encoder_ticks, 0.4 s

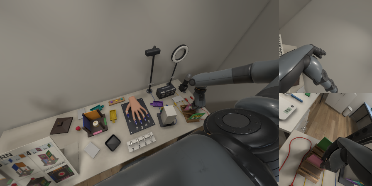R joints 54 103 -98 105 107 -64 -159, 307 -555 913, 23 -8 -97, -92 30 -25, 0, tips 16 32 125, 24 46 119, 6 47 117, -13 41 66. L joints -41 23 59 136 -88 42 -107, 370 432 1306, 84 -54 5, -53 -81 25, 96, tips 17 13 122, 29 -106 123, 6 -107 125, -18 -107 121. Torso joints 777. Base. Head -23 51. Camera 120 -30 1526, 58 -25 -78, -40 -92 0
2661,3221,933,3243,3263,1318,241,0,16,32,125,24,46,119,6,47,117,-13,41,66,1584,2306,2717,3597,1043,2531,826,96,17,13,122,29,-106,123,6,-107,125,-18,-107,121,777,0,0,2048,1781,2627

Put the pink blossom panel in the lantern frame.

2666,3236,939,3255,3264,1305,242,0,16,48,121,23,36,113,6,39,112,-13,41,67,1584,2306,2718,3597,1044,2531,825,96,17,13,122,29,-106,124,6,-107,125,-18,-107,121,777,0,0,2048,1781,2627
